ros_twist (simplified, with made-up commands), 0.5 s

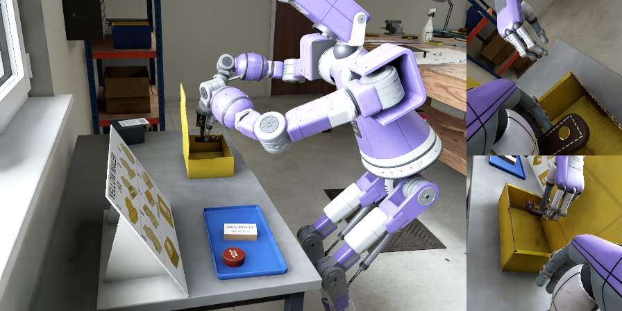R 430 -430 114, 1 0 -100, 57 82 0, 31, tips 15 24 124, 24 70 125, 6 70 125, -10 40 66. L 502 -223 111, 14 0 -99, 0 100 0, 32, tips 15 -22 124, 24 -69 125, 6 -69 125, -10 -42 56. Base. Camera 685 1249 655, -18 -91 -39, -98 18 2

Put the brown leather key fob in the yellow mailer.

right_twist: {linear: {x: 0.000, y: 0.000, z: 0.000}, angular: {x: 0.00, y: 0.00, z: 0.00}}
right_gripper: {position: 0.031}
right_thumb: {thumb_x: 0.000, thumb_y: 0.000, thumb_z: 0.000}
right_index: {index_x: 0.000, index_y: 0.000, index_z: 0.000}
right_middle: {middle_x: 0.000, middle_y: 0.000, middle_z: 0.000}
right_ring: {ring_x: 0.000, ring_y: 0.000, ring_z: 0.000}
left_twist: {linear: {x: 0.002, y: -0.004, z: -0.109}, angular: {x: 0.00, y: 0.00, z: 0.00}}
left_gripper: {position: 0.017}
left_thumb: {thumb_x: 0.000, thumb_y: 0.000, thumb_z: 0.000}
left_index: {index_x: 0.000, index_y: 0.000, index_z: 0.000}
left_middle: {middle_x: 0.000, middle_y: 0.000, middle_z: 0.000}
left_ring: {ring_x: 0.000, ring_y: 0.000, ring_z: 0.000}
cmd_vel: {linear: {x: 0.000, y: 0.000}, angular: {z: 0.000}}
